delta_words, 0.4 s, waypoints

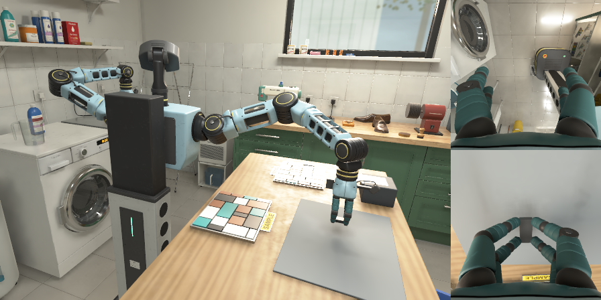R 368 472 763, 0 100 -2, -38 -2 -93, 15, tips 19 -16 130, 19 16 130, -19 16 130, -19 -16 130. L -506 322 1475, -1 100 0, 94 1 -35, 112, tips 19 66 131, 19 -66 131, -19 -66 131, -19 66 131. Base. Camera 522, 1 32 95, 100 -3 0

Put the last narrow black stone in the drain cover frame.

R right 18 up 10 away 165 tipnear 1 ccw 1 tipleft 1 close 15t500513495i500478489m500478489r500521490 L right 0 tipaway 0 B500500500
